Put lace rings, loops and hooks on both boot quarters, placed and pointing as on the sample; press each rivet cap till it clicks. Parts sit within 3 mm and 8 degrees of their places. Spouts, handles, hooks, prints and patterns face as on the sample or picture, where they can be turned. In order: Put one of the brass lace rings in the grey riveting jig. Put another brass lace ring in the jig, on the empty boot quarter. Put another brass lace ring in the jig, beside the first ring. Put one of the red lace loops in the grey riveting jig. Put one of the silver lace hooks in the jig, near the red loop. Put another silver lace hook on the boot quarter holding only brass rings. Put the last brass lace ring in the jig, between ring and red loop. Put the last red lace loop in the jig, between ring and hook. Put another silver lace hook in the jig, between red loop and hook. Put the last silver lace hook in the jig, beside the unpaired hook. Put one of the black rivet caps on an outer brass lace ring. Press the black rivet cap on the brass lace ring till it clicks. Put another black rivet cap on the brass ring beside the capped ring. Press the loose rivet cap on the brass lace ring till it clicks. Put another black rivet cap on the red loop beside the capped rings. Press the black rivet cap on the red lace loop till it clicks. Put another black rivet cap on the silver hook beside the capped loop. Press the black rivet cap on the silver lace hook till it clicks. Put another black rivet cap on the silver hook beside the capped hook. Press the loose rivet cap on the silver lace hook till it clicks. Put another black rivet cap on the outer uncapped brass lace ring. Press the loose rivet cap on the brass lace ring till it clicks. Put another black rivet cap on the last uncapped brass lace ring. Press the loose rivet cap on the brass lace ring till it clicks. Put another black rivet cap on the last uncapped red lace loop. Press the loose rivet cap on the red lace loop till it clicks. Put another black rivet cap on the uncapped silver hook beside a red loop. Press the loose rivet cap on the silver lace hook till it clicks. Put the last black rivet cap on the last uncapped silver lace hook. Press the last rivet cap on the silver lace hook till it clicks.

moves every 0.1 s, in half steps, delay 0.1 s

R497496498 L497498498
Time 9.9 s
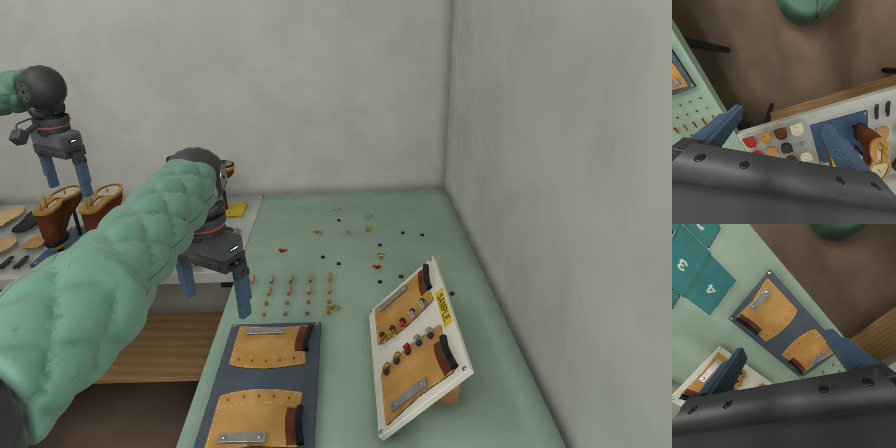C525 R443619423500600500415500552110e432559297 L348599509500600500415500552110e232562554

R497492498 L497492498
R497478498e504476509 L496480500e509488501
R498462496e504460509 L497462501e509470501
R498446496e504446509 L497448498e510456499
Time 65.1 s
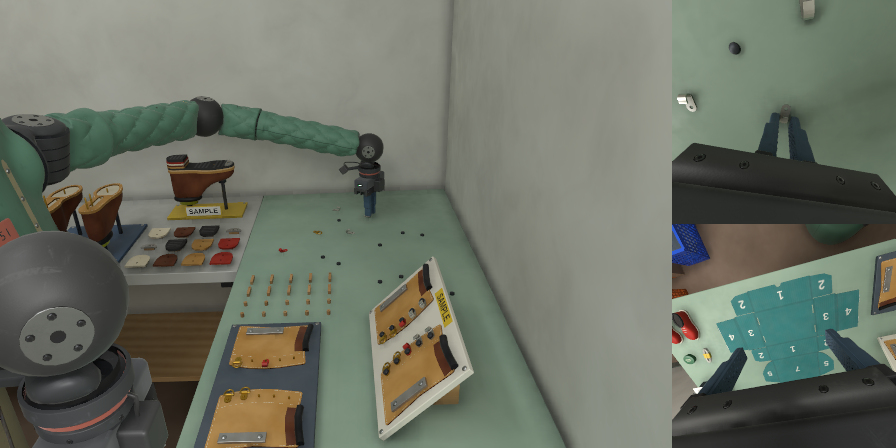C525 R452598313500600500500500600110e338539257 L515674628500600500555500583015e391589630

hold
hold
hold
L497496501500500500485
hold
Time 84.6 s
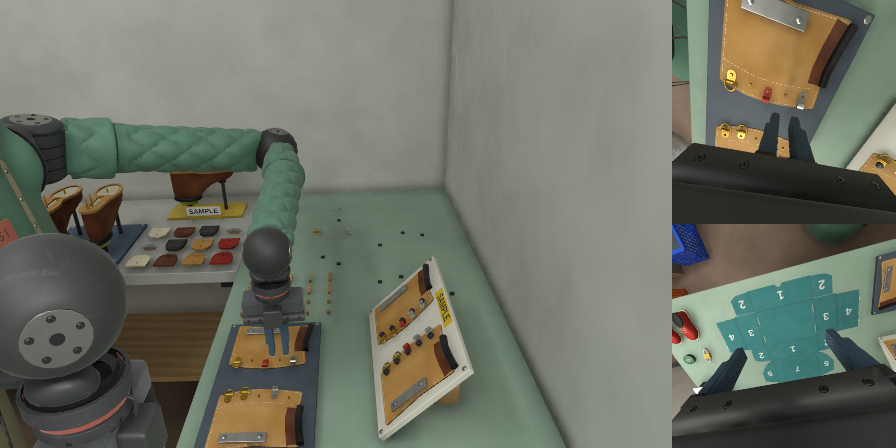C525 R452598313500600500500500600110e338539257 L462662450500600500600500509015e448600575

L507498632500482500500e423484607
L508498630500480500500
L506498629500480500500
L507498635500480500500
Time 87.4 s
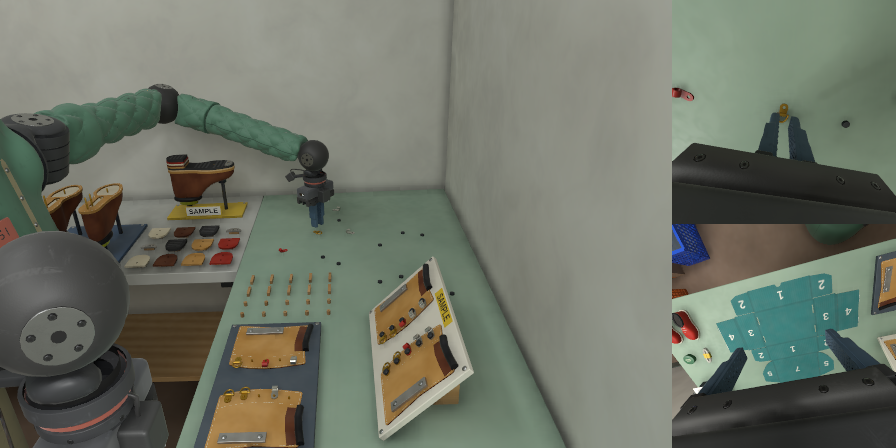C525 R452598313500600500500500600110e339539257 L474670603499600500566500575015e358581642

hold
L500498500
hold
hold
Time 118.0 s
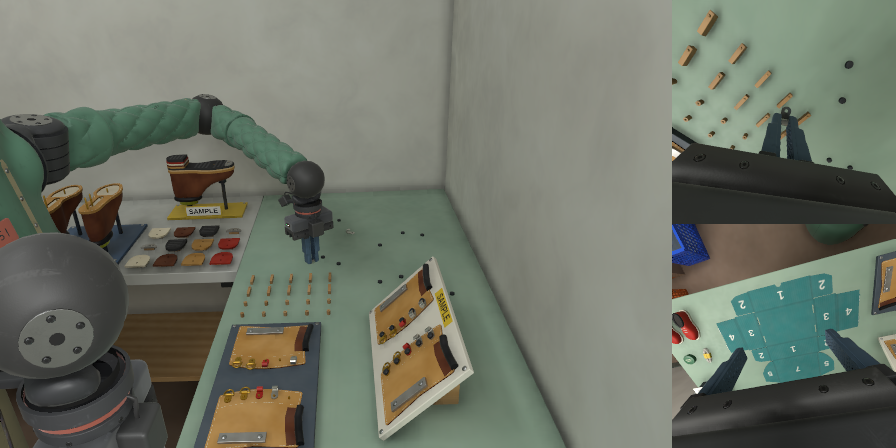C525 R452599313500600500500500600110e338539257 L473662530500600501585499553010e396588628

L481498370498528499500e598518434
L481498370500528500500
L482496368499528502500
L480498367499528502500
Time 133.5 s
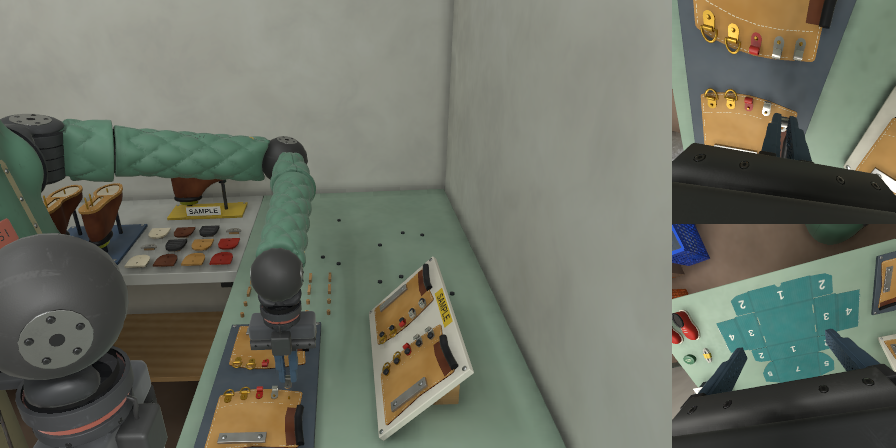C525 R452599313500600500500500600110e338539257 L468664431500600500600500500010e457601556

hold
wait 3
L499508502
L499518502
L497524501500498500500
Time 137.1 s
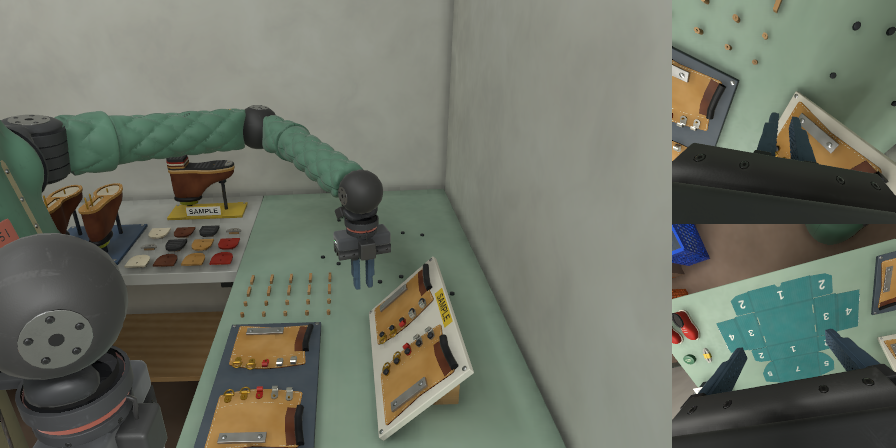C525 R452598313500600500500500600110e338539257 L506652490500600500596500527017e437590595

L556528592501488498500
L544548573501492498500
L530560554
L517556532500498500500
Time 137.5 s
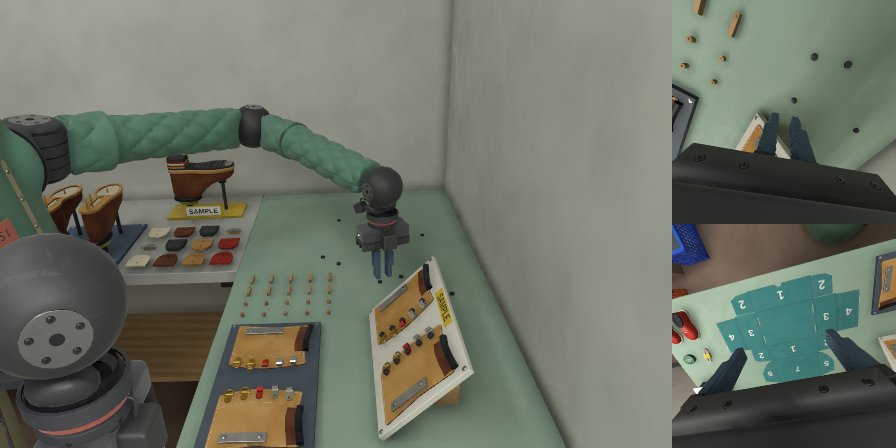C525 R452599313500600500500500600110e338539257 L517659507500600500594500533017e432590600

L510550518
L502538508
L498524503
L497512501
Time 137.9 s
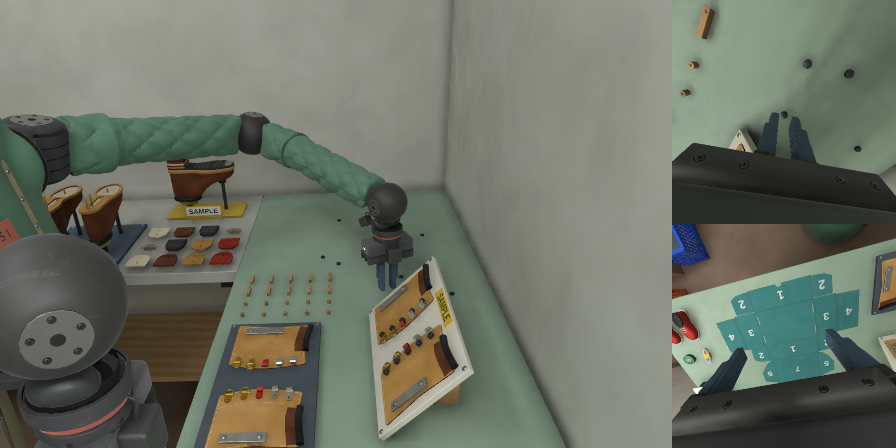C525 R452599313500600500500500600110e338540257 L519669510499600500594500534017e431595600

L497506501
L499504502
hold
hold
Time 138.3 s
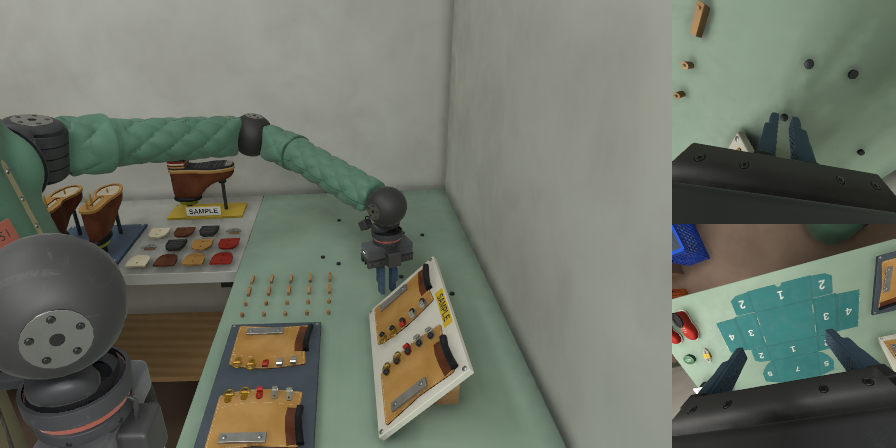C525 R452599313500600500500500600110e338539257 L519671510500600500594500534017e431596600

hold
L498504503
L500512504e509504489
L500518504
L501516503
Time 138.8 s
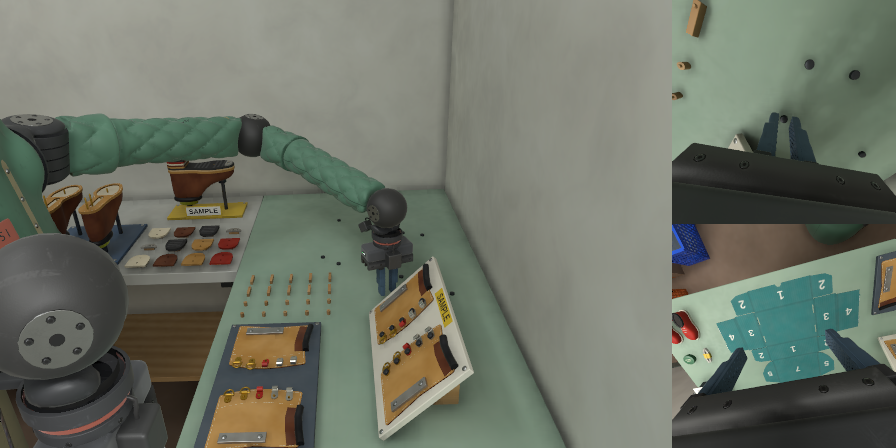C525 R452599313500600500500500600110e338539257 L519672510500600500594500534017e431596600

L499514502
L499506502
L497502501
hold
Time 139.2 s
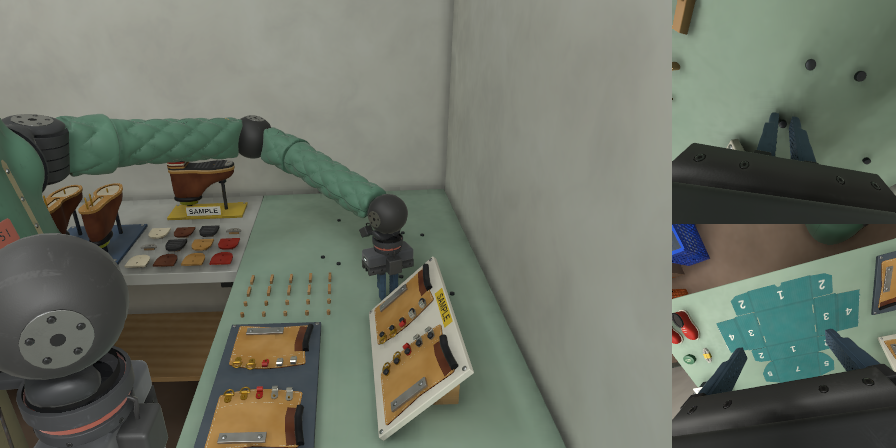C525 R452599313500600500500500600110e338539257 L519675511500600500594500534017e431597599

hold
hold
L499496502500498500484
hold
hold
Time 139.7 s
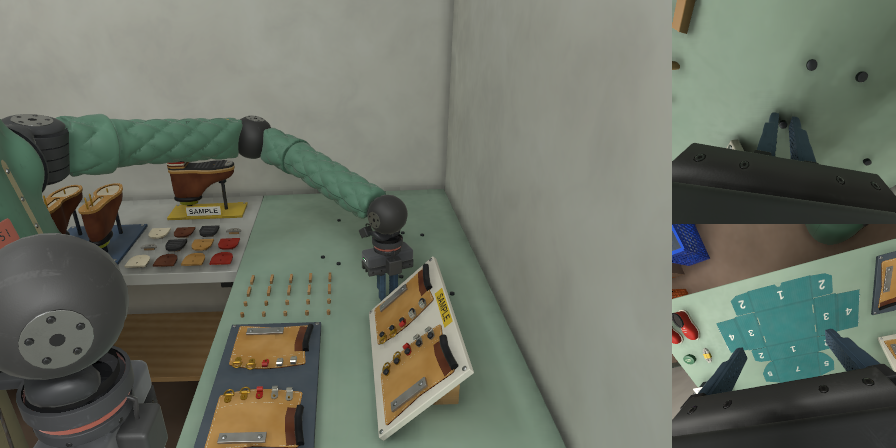C525 R452599313500600500500500600110e338539257 L519676511500600500594500535011e431598599

hold
L499490502
L497476501
L490460496499502497500
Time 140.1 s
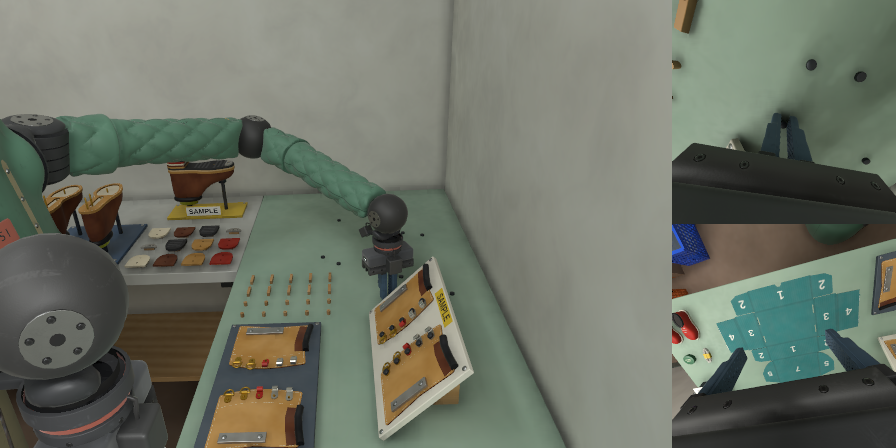C525 R452599313500600500500500600110e338539257 L519674510500600500594500535011e431597599

L477448488500504500500
L455448474500506500500
L433454456500508500500e501484503
L413466440500512500500e503488499
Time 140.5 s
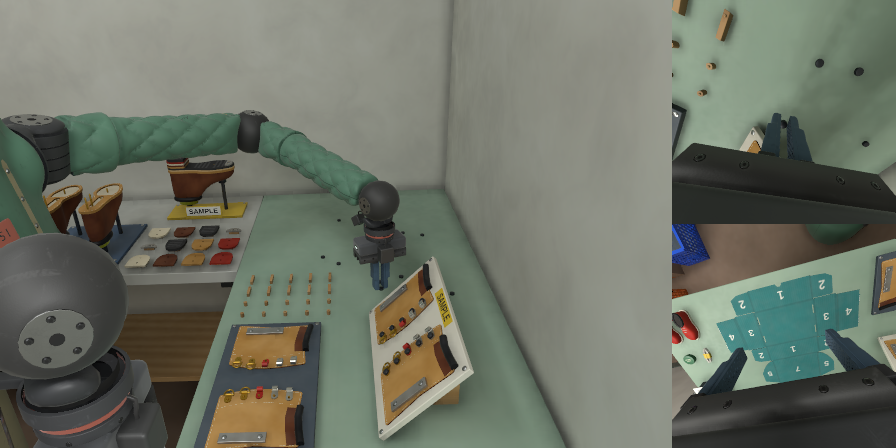C525 R452599313500600500500500600110e338539257 L513665506501600500595499532011e430594601

L399482431499514502500e506498494
L392496427499514502500
L391500426499514502500
L391500426499514502500
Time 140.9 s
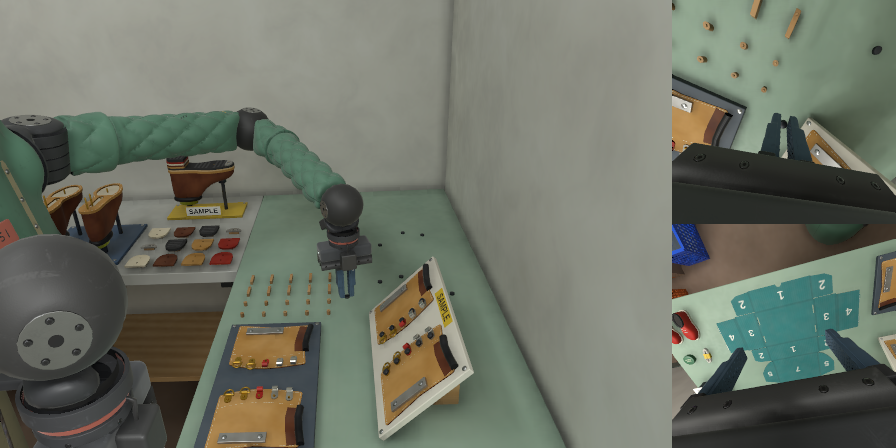C525 R452599313500600500500500600110e338540257 L492662492501600500597499523011e430593602

L391500426499514502500e522512473
L391498426500514500500
L391498426500514500500
L394500428499514502500
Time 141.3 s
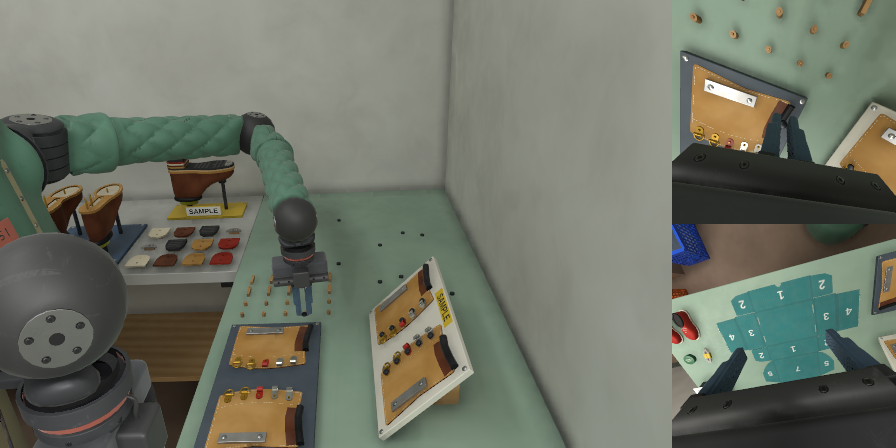C525 R452598313500600500500500600110e338539257 L469662476501600500599499513011e433595598

L399498431499512502500e535520451
L406498438499512502500e536514450
L420500447500510500500
L437500458500508500500
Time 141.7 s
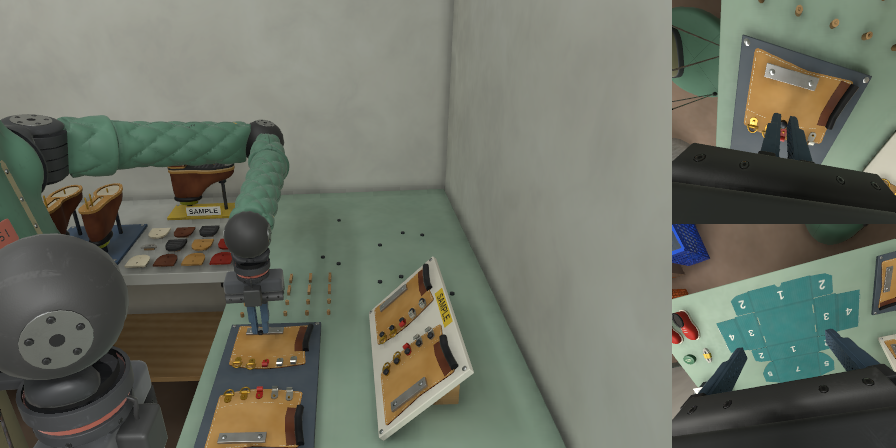C525 R452599313500600500500500600110e338539257 L449662463500600500600500504011e440598589

L446500466
L465504480
L484510492
L496510500
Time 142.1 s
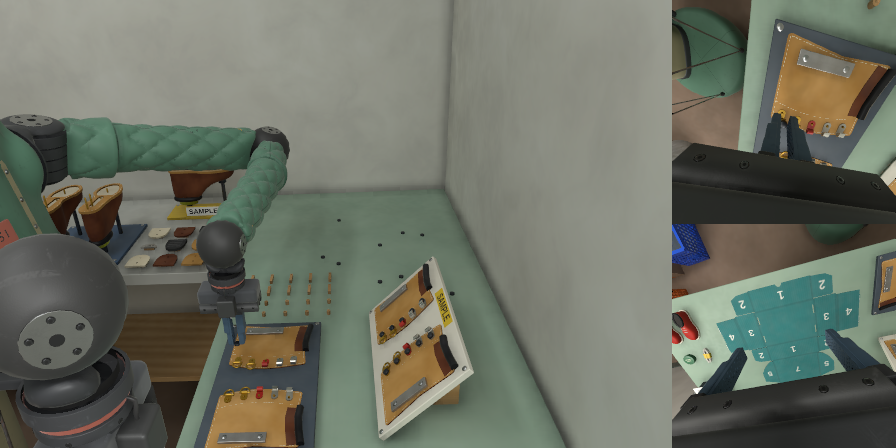C525 R452599313500600500500500600110e338539257 L440663457500600500600500501011e444601582

L499508502
hold
L499500502
hold
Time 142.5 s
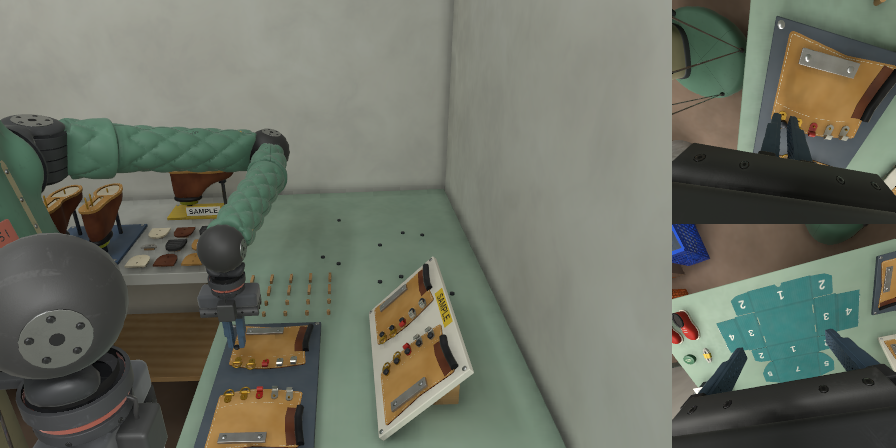C525 R452599313500600500500500600110e338539257 L440665456500600500600500501011e444603582

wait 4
L497506501500502500500
L497516501
L497520501
L499520502
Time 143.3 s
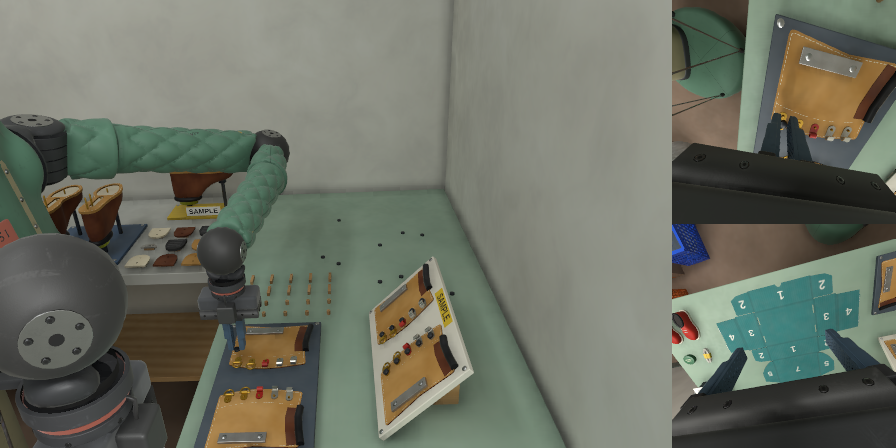C525 R452599313500600500500500600110e338539257 L440667456500600500600500500011e444604582

L499516502
L498510503
L496506502
L497504501
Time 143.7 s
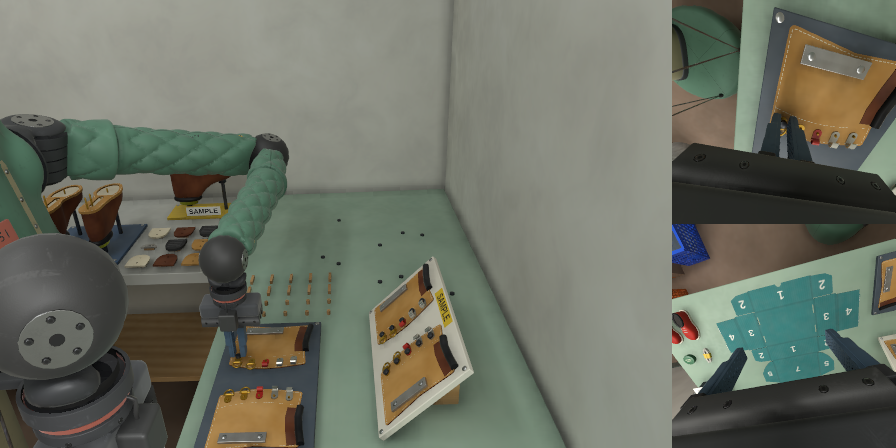C525 R452599313500600500500500600110e338539257 L440670456500600500600500500011e443606582

L499502502
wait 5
L497500501
hold
hold
hold
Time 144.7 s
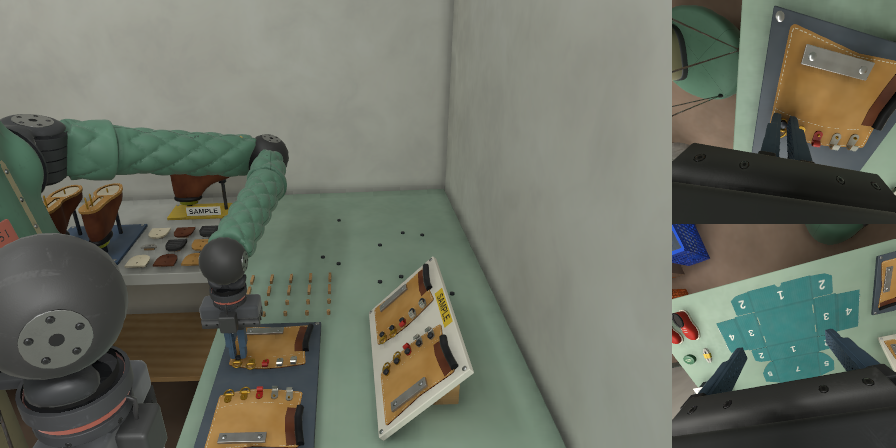C525 R452599313500600500500500600110e338539257 L440671456500600500600500500011e443606582

L499500502500500500510
L499500502500500500506
hold
hold
L496494502
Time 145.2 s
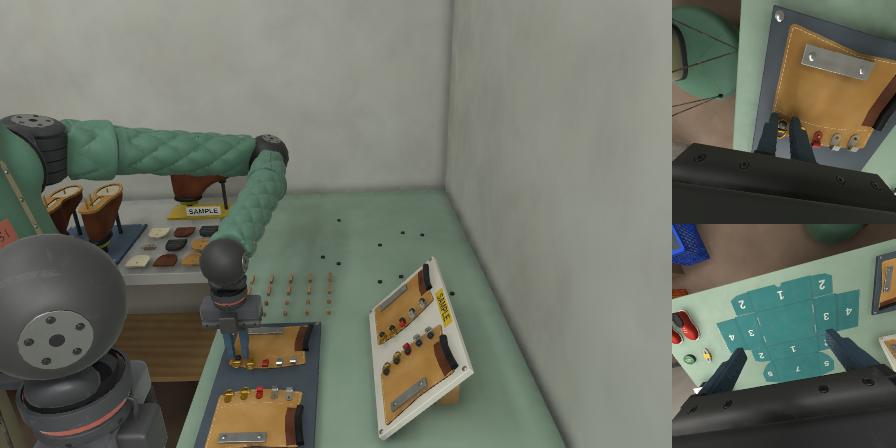C525 R452599313500600500500500600110e338539257 L440672456500600500600500500017e443607582

L496488502
L503486502
L515488502
L518494502
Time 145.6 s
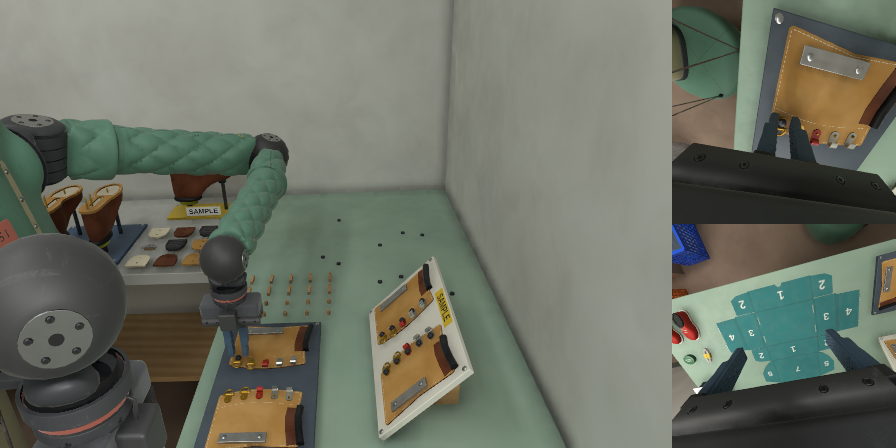C525 R452598313500600500500500600110e338539257 L440670456500600500600500500017e443606582

L513500501
L504506500
L500510500
L499512502
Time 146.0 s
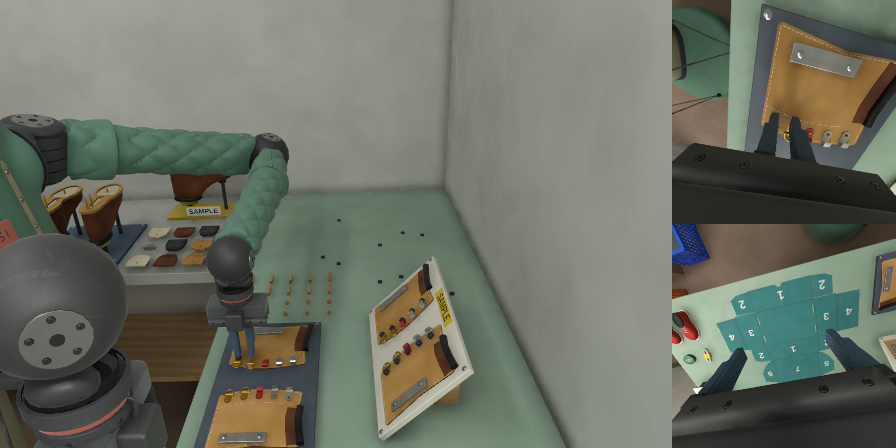C525 R452599313500600500500500600110e338539257 L443670456500600500600500500017e443606582

L499518502
L499526502e500510496
L499532502
L499532502
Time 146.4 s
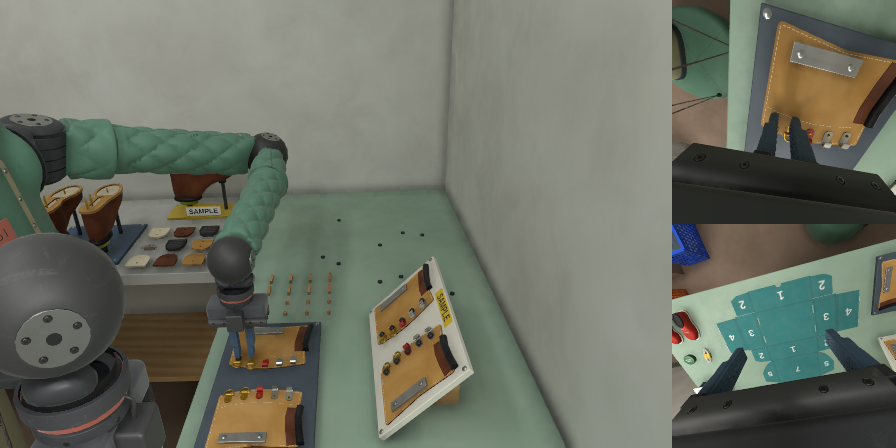C525 R452598313500600500500500600110e339539257 L443671456500600500600500500017e443606582

hold
hold
hold
hold
L497516501
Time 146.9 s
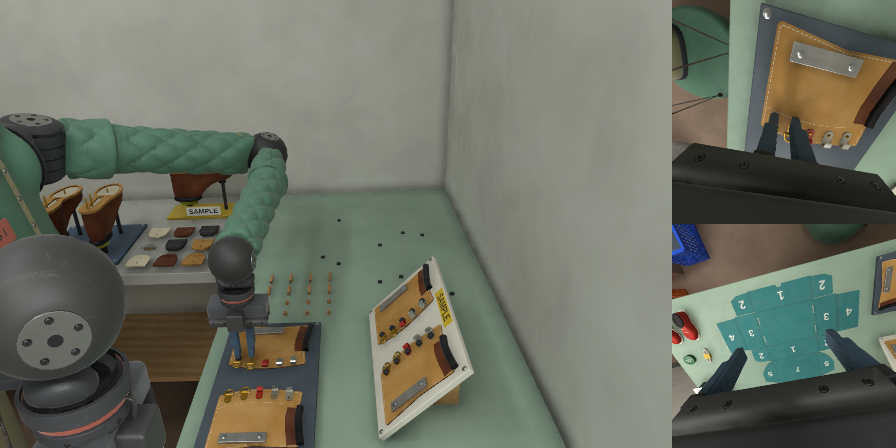C525 R452599313500600500500500600110e339538257 L443671456499600500600501500017e443605582

L497500501
L499486502
L500472504
L513460517
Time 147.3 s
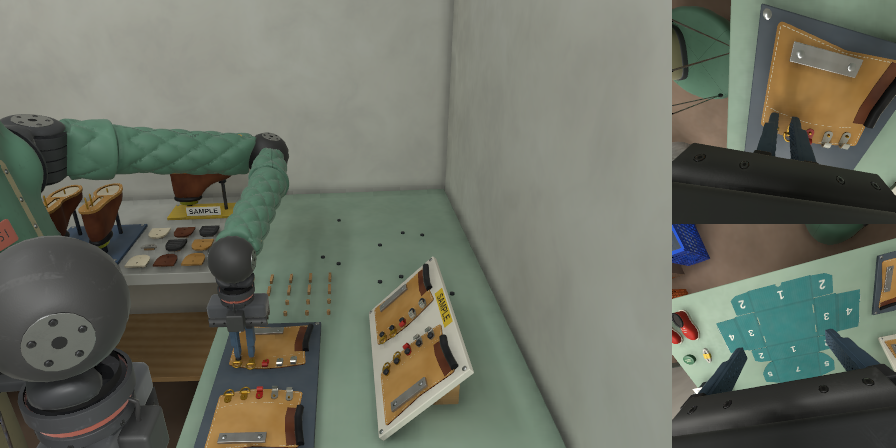C525 R452599313500600500500500600110e339539257 L443670456499600500600501500017e443605582

L528460534
L549470557
L563482573
L577490584e459474557
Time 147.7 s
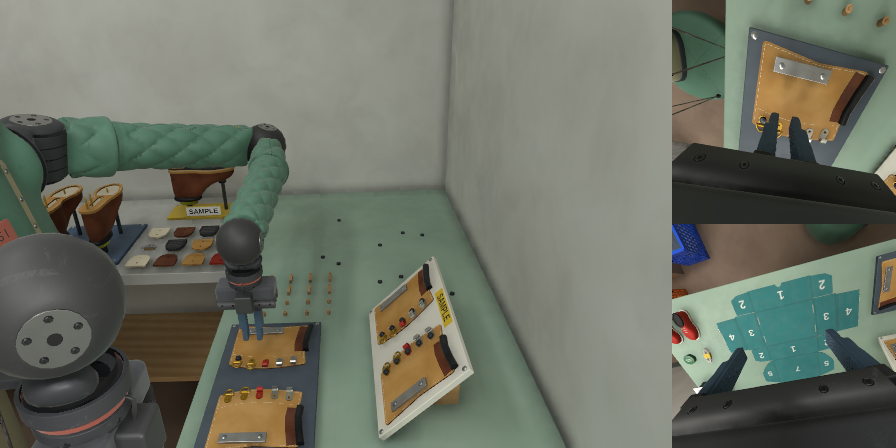C525 R452598313500600500500500600110e338539257 L449663463500600500600500500017e440600588

L582496587e461476551
L586498592e459480550
L584498591e462482545
L583496590
